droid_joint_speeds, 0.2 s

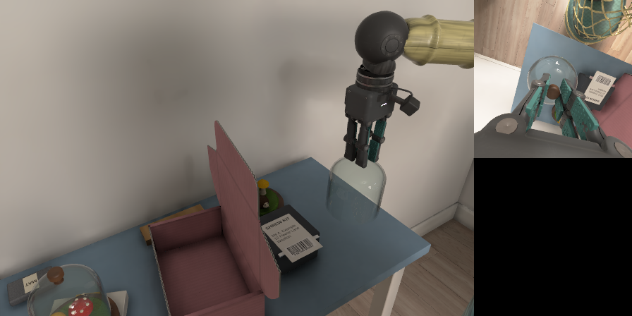R joints 139 96 48 139 -87 -98 -118, 434 -432 219, 0 1 -100, 30 95 1, 21. Torso joints 653. Base. Camera 217 216 654, 54 -63 -56, -78 -62 -5

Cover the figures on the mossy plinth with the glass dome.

[0.09, -0.49, 0.06, -0.28, 0.34, 0.14, 0.08, 0.88, 0.000, 0.000, 0.000, 0.00]
